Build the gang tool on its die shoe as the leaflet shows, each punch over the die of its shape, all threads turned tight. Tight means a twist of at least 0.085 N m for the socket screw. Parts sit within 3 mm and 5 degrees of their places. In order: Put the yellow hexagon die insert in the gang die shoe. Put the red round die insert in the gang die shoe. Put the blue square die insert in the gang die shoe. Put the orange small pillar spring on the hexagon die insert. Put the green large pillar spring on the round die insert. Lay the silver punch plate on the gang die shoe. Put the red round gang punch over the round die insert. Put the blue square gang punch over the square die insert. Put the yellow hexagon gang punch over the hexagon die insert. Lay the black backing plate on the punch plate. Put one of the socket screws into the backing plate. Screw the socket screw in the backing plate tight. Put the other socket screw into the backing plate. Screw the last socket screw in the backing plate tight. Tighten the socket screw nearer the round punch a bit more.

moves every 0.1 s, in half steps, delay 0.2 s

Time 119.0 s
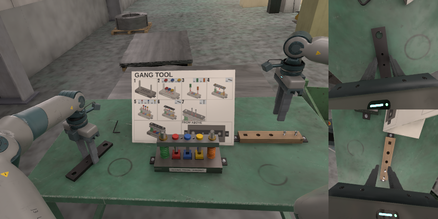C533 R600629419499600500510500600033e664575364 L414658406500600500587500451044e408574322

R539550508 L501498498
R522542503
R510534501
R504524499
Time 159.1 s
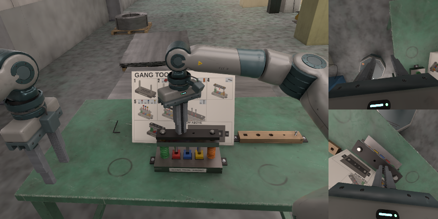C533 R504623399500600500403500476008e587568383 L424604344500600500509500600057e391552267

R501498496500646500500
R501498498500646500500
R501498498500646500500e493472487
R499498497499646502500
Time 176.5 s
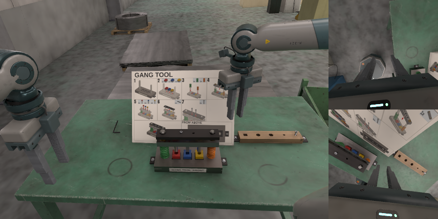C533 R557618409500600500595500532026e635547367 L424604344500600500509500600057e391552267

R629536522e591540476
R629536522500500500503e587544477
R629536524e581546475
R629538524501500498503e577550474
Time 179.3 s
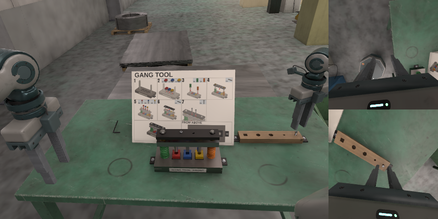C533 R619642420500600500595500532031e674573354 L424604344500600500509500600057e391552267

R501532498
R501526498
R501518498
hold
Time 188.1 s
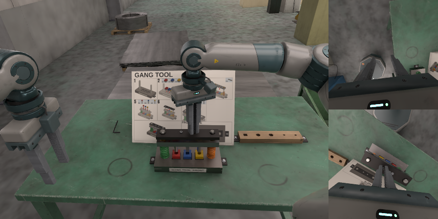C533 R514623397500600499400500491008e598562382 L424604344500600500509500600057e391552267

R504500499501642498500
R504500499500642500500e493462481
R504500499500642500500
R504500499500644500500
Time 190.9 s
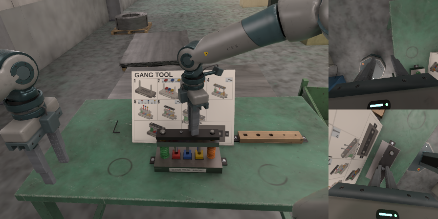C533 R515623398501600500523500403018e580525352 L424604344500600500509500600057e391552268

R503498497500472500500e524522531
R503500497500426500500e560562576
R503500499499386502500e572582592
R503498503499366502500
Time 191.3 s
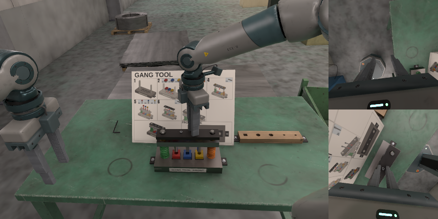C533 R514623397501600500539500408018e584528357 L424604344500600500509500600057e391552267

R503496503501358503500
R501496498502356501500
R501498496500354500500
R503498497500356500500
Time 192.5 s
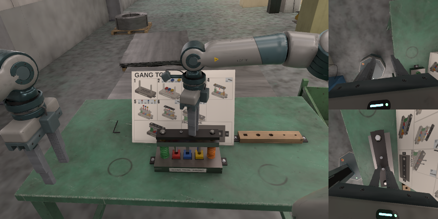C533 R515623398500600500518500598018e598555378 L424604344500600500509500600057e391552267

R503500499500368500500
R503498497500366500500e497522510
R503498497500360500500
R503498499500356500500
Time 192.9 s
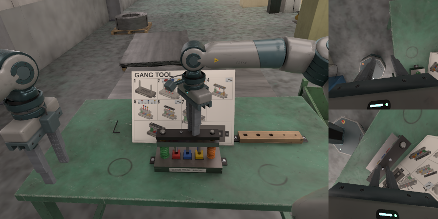C533 R515623397500600500441500581018e598560380 L424604344500600500509500600057e391552267

R503498499500356500500e495536515
R503498499500356500500
R503498499500354500500
R504498499500354500500e494530511
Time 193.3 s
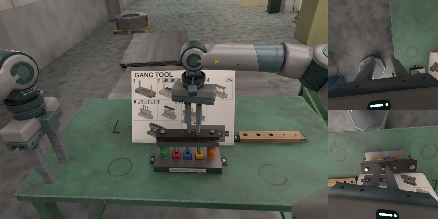C533 R515623397500600500400500509018e598565383 L424604344500600500509500600057e391552267

R503498499500368500500
R503498499500412500500
R503500499500458500481
hold
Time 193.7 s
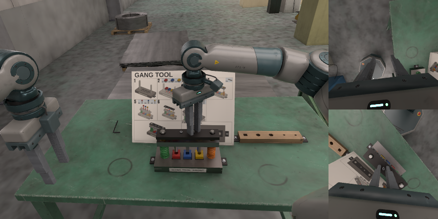C533 R515623398500600500422500437018e598570384 L424604344500600500509500600057e391552267

hold
R504498499
R504498499501514498500
R504498499501558498500
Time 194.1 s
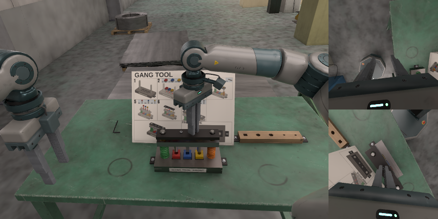C533 R514623397500600500426500433008e597570385 L424604344500600500509500600057e391552267

R504498499500604500500
R504498499502634501500e501472490
R504498499500644500500
R504498499500646500500
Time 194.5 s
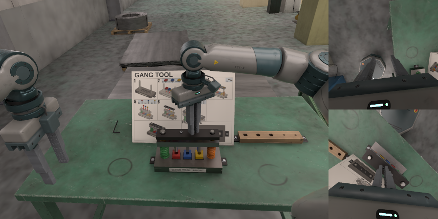C533 R514623397500600499403500475008e598568384 L424604344500600500509500600057e391552267

R504498499500648500500e498466487
R504498499501648498500
R503498499501648498500
R503498499500648500500
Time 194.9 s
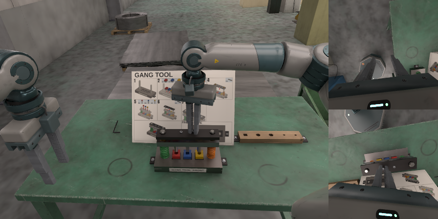C533 R514623397500600499418500557008e598562381 L424604344500600500509500600057e391552267

R503498499500650500500e495462482
R504498499500648500500
R504498499501648498500
R504498499501646498500e488458477
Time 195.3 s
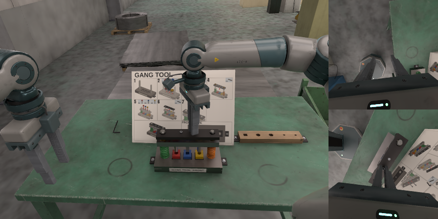C533 R514623397499600499493501600008e598555378 L424604344500600500509500600057e391552267

R503498499501646498500
R503498499500646500500
R503498499500646500500e484456472
R504498499500646500500
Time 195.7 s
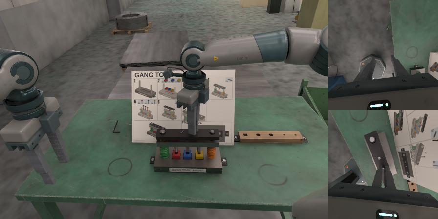C533 R514623397499600499572501570008e597548374 L424604344500600500509500600057e391552267

R504498499501646498500
R504498499501648498500
R504498499501648498500e468454461
R503498499501646498500
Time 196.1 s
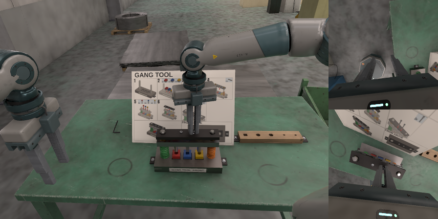C533 R514623397499600500599501490008e594540369 L424604344500600500509500600057e391552267

R503498499501646498500
R504498499501646498500
R504498499501646498500
R504498499501646498500
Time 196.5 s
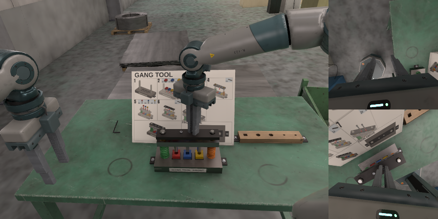C533 R514623397500600500556500417008e589532362 L424604344500600500509500600057e392552268

R504498499501632498500
R504498499500590500500
hold
hold
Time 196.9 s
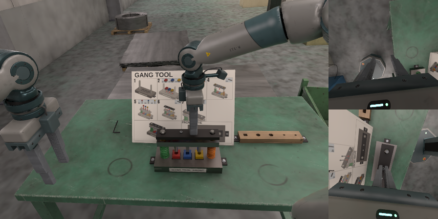C533 R514623397500600500482500402008e583526354 L424604344500600500509500600057e392552268

hold
hold
R504498499501500498510
hold
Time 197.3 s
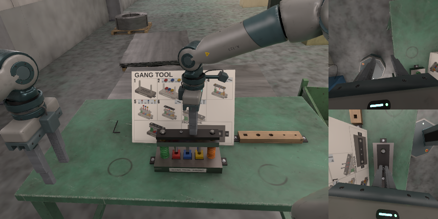C533 R514623397500600500476500403008e582526354 L424604344500600500509500600057e392552268

R503498499
hold
R501498498500484500500
R501498498499440502500
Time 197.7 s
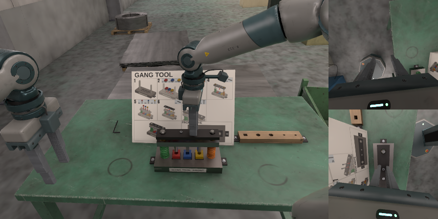C533 R515623398501600500476500403018e582525353 L424604344500600500509500600057e392552268

R503500497499396502500
R503500499499366502500e547554563
R504500499500356500500
R502498501500354500500
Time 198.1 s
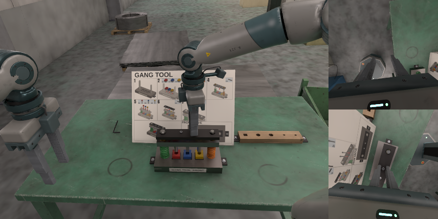C533 R515623397500600500525500403018e587530359 L424604344500600500509500600057e392552268

R503496499502354501500
R503496499500354500500
R503498499500354500500
R503500499500354500500
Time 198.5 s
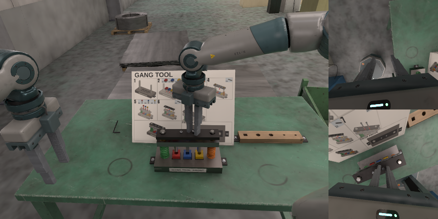C533 R514623397500600500590500457018e593539368 L424604344500600500509500600057e391552267

R503500499499354502500e514550534
R503498499499352502500
R503498499500352500500
R503498497500352500500
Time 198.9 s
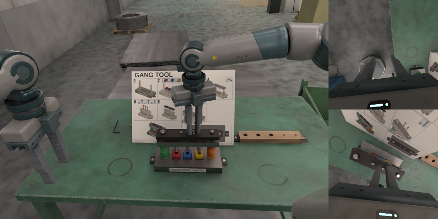C533 R515623398500600500591500542018e597547374 L424604344500600500509500600057e391552267

R503498497500354500500e503542524
R503498499500354500500
R503498499500356500500
R503498499500360500500e498530514
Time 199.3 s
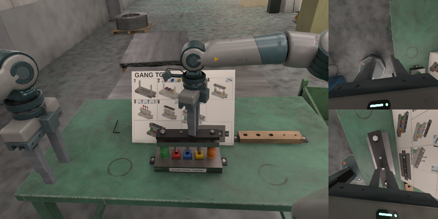C533 R515623397500600500526500597018e598555378 L424604344500600500509500600057e391552267

R503500499500366500500
R503498499500364500500e496524511
R503498497500360500500
R503498499500356500500
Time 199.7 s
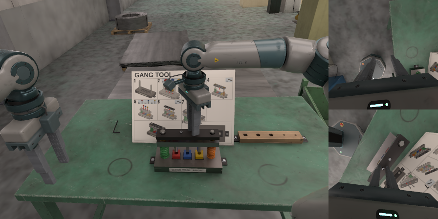C533 R515623397500600500446500584018e598560380 L424604344500600500509500600057e391552267

R503500499500354500500
R503500499500354500500e494534513
R503498499500354500500
R504498499501352498500
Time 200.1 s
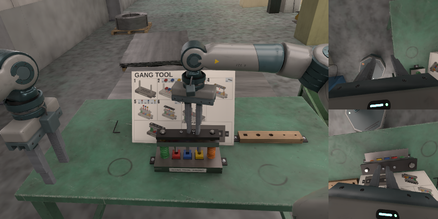C533 R514623398500600500401500514018e598566383 L424604344500600500509500600057e391552267

R503498499500358500500
R503498499500396500500
R503498499500444500482
hold
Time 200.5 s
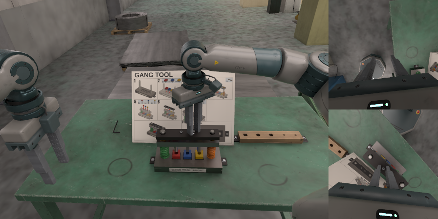C533 R515623398500600500422500438018e597571385 L424604344500600500509500600057e391552267

hold
hold
R504498499500506500500
R504498499500544500500e499486496
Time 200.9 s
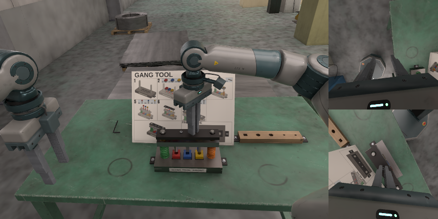C533 R514623397500600500428500431008e597571385 L424604344500600500509500600057e391552267

R504498499500592500500
R504498499501628498500
R504498499501642498500
R504498499500646500500e497468489
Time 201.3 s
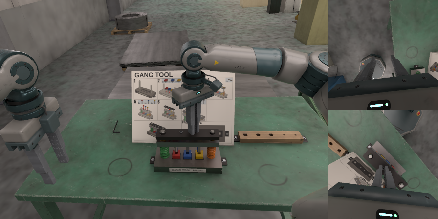C533 R514623397500600500406500467008e598568384 L424604344500600500509500600057e391552267

R504498499500648500500
R503498499500650500500
R504498499501650498500
R503498499501648498500e497466484
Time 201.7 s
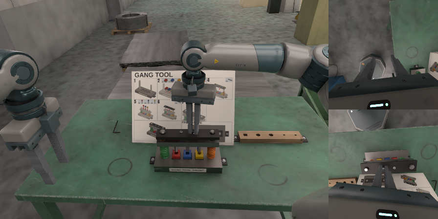C533 R514623397500600499414500550008e598563382 L424604344500600500509500600057e391552267

R503498499500646500500
R503498499500646500500e496460480
R503498499500646500500
R503498499501648498500
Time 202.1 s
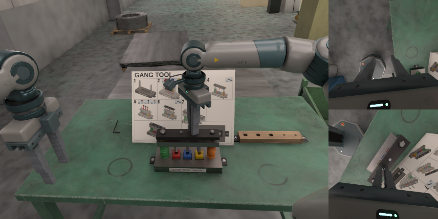C533 R514623397500600499484501599008e598557379 L424604344500600500509500600057e391552267

R503498499501648498500
R503498499501646498500e487456475
R503498499502646501500
R504498499502646501500
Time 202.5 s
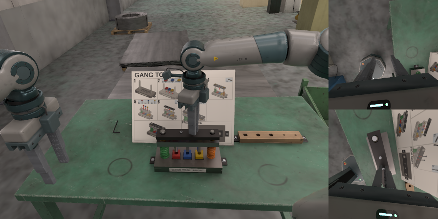C533 R514623397500600499566501575008e597550375 L424604344500600500509500600057e392552267

R504498499501646498500
R504498499501646498500e475454467
R503498499501646498500
R503498499501648498500
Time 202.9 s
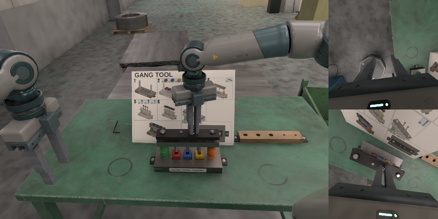C533 R514623397500600500600500498008e595542370 L424604344500600500509500600057e391552267

R504500499501648498500
R504498499500646500500e464456455
R504498499500646500500
R504498499501646498500
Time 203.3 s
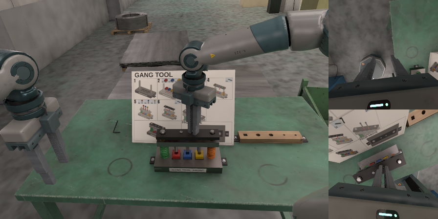C533 R514623397500600500562500422008e590533363 L424604344500600500509500600057e391552267

R504498499501642498500
R504498499501602498500
R504498499501556498500
hold
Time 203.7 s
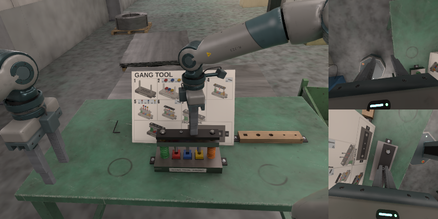C533 R514623397500600500487500401008e583527355 L424604344500600500509500600057e392552268

hold
hold
hold
R504498499500498500510
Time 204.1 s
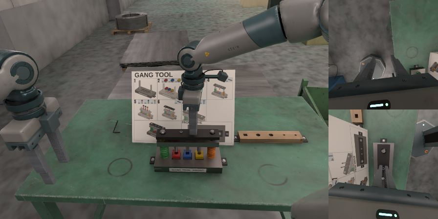C533 R514623397500600500478500403008e582526354 L424604344500600500509500600057e392552268

hold
hold
hold
R501498498502478501500
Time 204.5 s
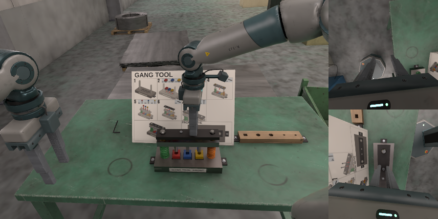C533 R515623398500600500478500402018e583526354 L424604344500600500509500600057e392552268

R501498498502432501500
R501500496500388500500e539544554
R503500499500364500500e548560568
R504500501500356500500
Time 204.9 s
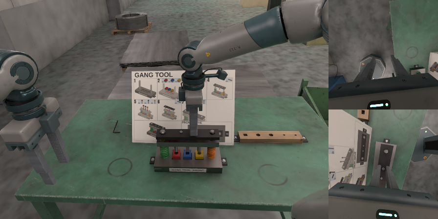C533 R514623397500600500510500401018e586529358 L424604344500600500509500600057e392552267

R504498501500354500500
R503496499500354500500
R501496498500354500500
R503498499499354502500
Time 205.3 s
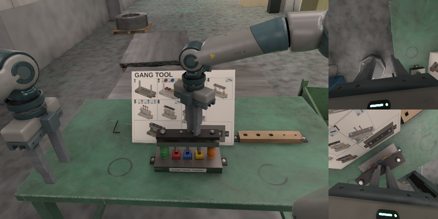C533 R515623398500600500583500444018e593538367 L424604344500600500509500600057e391552267

R503500499499354502500e514548534
R503500499500354500500
R503498497500354500500
R501498496500354500500
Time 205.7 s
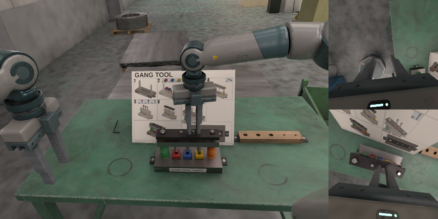C533 R515623398500600500596500527018e596546373 L424604344500600500509500600057e391552267

R503498499500354500500
R503498499500354500500e503544524
R503498499500352500500
R503498499500356500500e499532516
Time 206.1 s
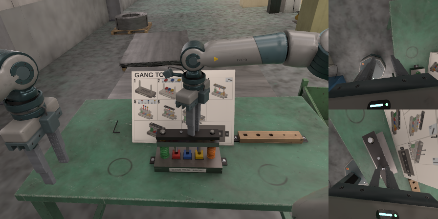C533 R515623397500600500541500591018e598554378 L424604344500600500509500600057e391552267

R503500499500362500500e498526512
R503498499500366500500
R503498497498364499500
R503498499500360500500e498534514
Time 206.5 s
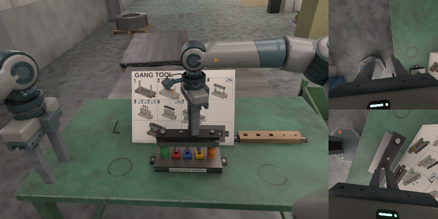C533 R515623398500600500459500591018e598559380 L424604344500600500509500600057e391552267

R504500499500356500500
R503498499500354500500
R503498497500352500500
R503498499500352500500e493530510
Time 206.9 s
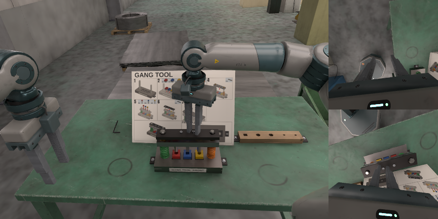C533 R515623397500600500405500530018e598565383 L424604344500600500509500600057e391552267

R503500499500354500500
R503498499500364500500
R503498499500406500500
R503498499500452500481
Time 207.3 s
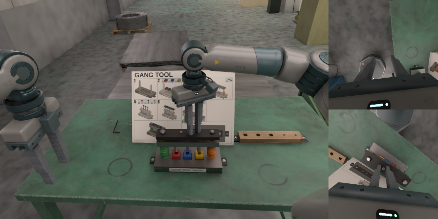C533 R515623398500600500415500447018e598570385 L424604344500600500509500600057e392552267

hold
hold
hold
R504500499501512498500
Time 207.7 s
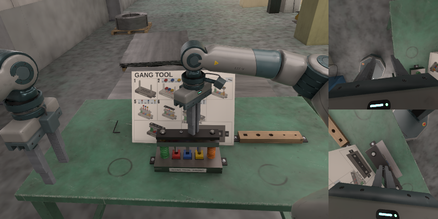C533 R514623397500600500428500430008e597571385 L424604344500600500509500600057e392552267

R504500499501554498500
R504500499500600500500e500478494
R503500499502632501500
R504500499502644501500
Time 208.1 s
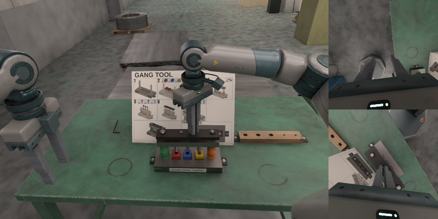C533 R514623397501600499413500451007e597570384 L424604344500600500509500600057e392552267

R504500499500646500500
R504500499500646500500e499470489
R504500499500648500500
R504500499500648500500
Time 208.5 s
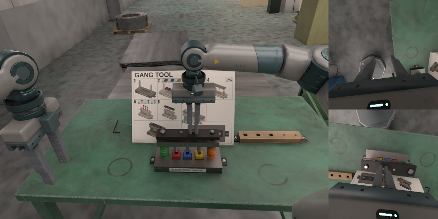C533 R514623397500600499406500534007e598565383 L424604344500600500509500600057e391552267

R504500499500648500500e497466484
R504500499500646500500
R504500499500646500500
R504500499501648498500e491462481
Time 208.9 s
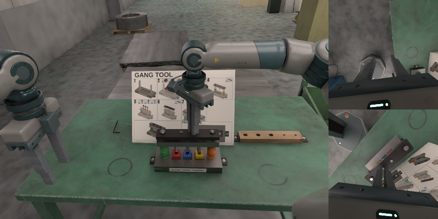C533 R514623397499600500466500594007e598559380 L424604344500600500509500600057e391552267

R504500499501648498500
R504500499501648498500
R504500499500648500500e487458475
R504500499500648500500
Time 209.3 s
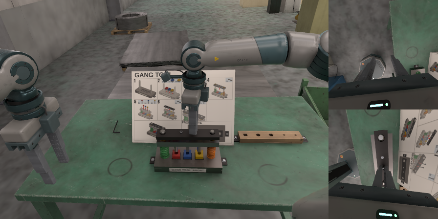C533 R514623397499600500550500586007e598552377 L424604344500600500509500600057e392552267

R504500499500646500500
R504500499500646500500e478454470
R503500499501646498500
R503500499501646498500
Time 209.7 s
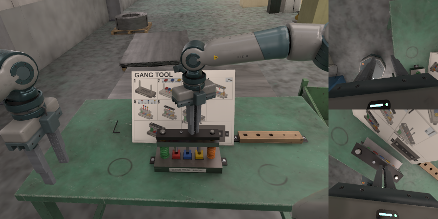C533 R514623398499600500599501517007e596544372 L424604344500600500509500600057e392552267

R503500499501646498500
R503500499500646500500
R504500499500648500500e463456457
R504500499500648500500
